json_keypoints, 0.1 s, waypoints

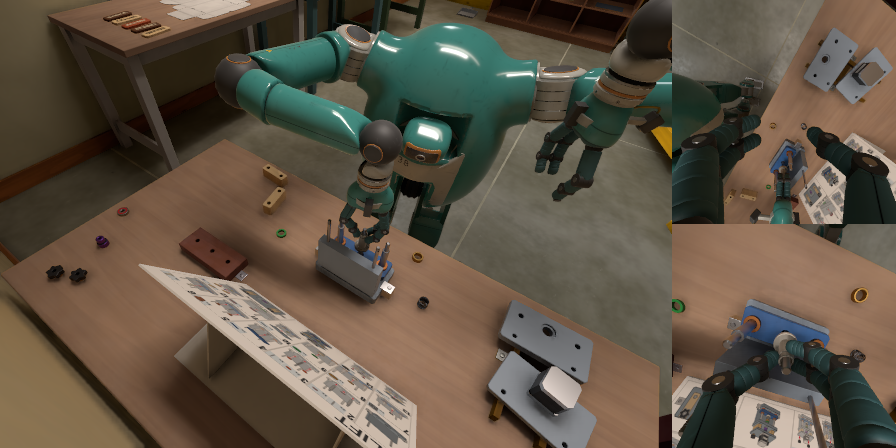R 394 -68 132, 0 0 -100, -17 99 0, 8, tips 0 -13 145, 12 10 146, -12 13 146. L 320 224 333, -1 0 -100, 98 21 -1, 50, tips 0 34 146, 12 -33 147, -12 -33 146. Base. Camera 851 4 682, -63 -19 -75, -34 94 6
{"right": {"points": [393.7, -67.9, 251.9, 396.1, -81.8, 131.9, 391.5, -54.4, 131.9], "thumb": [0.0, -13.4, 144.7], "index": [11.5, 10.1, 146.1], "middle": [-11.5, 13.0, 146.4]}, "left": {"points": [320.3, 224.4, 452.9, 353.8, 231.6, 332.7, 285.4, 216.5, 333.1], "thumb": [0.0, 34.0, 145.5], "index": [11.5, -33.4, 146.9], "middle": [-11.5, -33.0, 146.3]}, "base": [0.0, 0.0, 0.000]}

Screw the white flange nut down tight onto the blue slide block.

{"right": {"points": [394.1, -67.2, 250.9, 402.7, -85.8, 131.1, 385.0, -50.7, 130.8], "thumb": [0.0, -19.3, 144.7], "index": [11.5, 17.9, 146.0], "middle": [-11.5, 19.6, 146.5]}, "left": {"points": [320.0, 223.1, 452.1, 353.4, 231.0, 332.0, 285.6, 215.5, 332.2], "thumb": [0.0, 33.3, 145.2], "index": [11.5, -32.7, 146.0], "middle": [-11.5, -32.3, 146.5]}, "base": [0.0, -0.1, 0.000]}
